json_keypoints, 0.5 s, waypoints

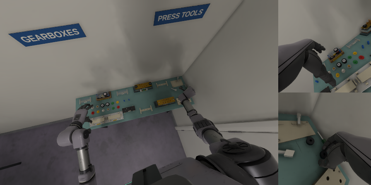R 384 -591 15, 0 1 -100, 39 -92 -1, 35, tips 15 22 124, 23 72 125, 5 72 125, -11 40 66, -27 38 60. L 436 276 231, 21 -9 -97, -94 24 -23, 96, tips 15 12 123, 26 -105 124, 5 -106 125, -16 -106 122, -40 -102 103. Base. Camera 212 -19 933, 34 -12 -93, -35 -94 0
{"right": {"points": [384.2, -592.0, 134.7, 372.9, -566.1, 14.8, 394.7, -616.7, 14.5], "thumb": [15.1, 21.8, 124.2], "index": [22.7, 72.0, 125.1], "middle": [5.0, 71.8, 125.1], "ring": [-11.3, 39.9, 65.8], "little": [-27.0, 37.6, 59.9]}, "left": {"points": [410.4, 286.9, 348.2, 380.8, 290.2, 218.3, 490.3, 262.3, 244.5], "thumb": [15.0, 12.0, 123.1], "index": [25.9, -105.4, 124.4], "middle": [5.0, -106.2, 125.3], "ring": [-16.1, -106.4, 121.7], "little": [-39.7, -102.0, 103.2]}, "base": [0.0, 0.0, 0.000]}

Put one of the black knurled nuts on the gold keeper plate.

{"right": {"points": [384.1, -592.3, 134.9, 378.5, -579.3, 15.0, 389.2, -604.2, 14.9], "thumb": [15.1, 30.2, 124.3], "index": [22.3, 63.9, 125.2], "middle": [5.0, 62.2, 125.3], "ring": [-11.3, 39.2, 66.1], "little": [-27.1, 37.6, 60.0]}, "left": {"points": [410.5, 286.7, 348.1, 380.9, 289.9, 218.2, 490.4, 262.0, 244.3]}, "base": [0.0, 0.1, 0.000]}
